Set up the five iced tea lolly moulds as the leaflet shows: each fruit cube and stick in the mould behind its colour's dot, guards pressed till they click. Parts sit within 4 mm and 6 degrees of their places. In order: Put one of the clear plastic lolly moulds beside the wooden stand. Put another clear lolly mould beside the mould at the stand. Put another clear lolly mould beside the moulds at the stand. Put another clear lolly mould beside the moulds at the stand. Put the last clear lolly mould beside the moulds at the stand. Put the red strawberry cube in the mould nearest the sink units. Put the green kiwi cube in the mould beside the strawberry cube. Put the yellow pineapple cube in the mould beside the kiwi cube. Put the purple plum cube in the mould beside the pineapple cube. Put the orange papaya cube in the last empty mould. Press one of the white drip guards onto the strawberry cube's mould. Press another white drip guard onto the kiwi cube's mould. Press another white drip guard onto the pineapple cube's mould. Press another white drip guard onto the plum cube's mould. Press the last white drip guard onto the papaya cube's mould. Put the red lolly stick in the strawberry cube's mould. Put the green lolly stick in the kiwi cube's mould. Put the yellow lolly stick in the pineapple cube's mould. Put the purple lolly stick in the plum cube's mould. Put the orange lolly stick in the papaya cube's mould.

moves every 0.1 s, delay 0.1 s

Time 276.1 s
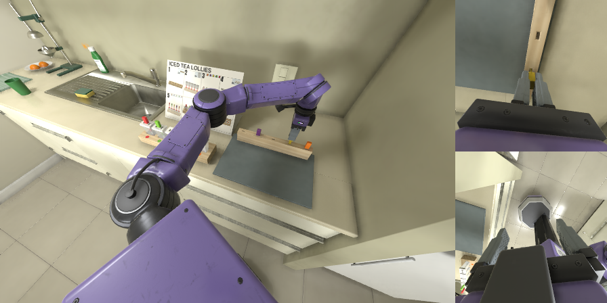C550 R592564236500600500515500401094e606541159 L571615366500600500538500592012e489564345 E546550

L492451500
L485459501
L480471502
L480482502
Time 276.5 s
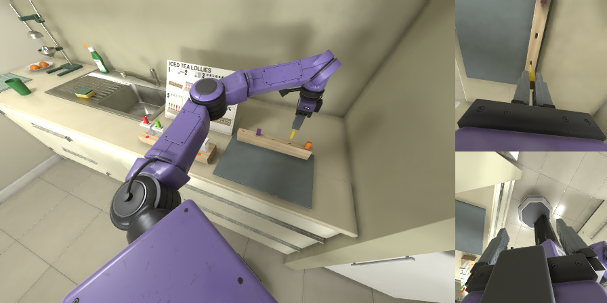C550 R592564236500600500515500401094e605541160 L569600366500600500538500592012e488557344 E546550

L486491501
hold
hold
hold
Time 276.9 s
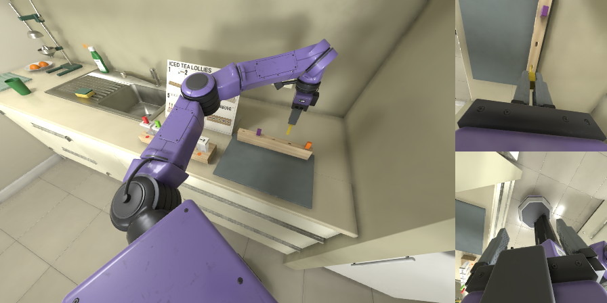C550 R592564236500600500515500401094e606541159 L564595366500600500538500592012e484554345 E546550

hold
hold
L493499501
L484499501
